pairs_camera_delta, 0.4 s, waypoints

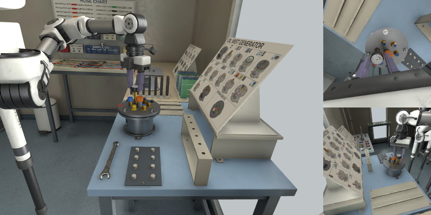R -103 -83 713, -5 91 40, 81 28 -52, 42. Camera 1237, 5 -92 -40

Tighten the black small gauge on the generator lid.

position x=+0 y=+0 z=-1 rotation rx=+2.6 ry=-47.3 rz=-21.0
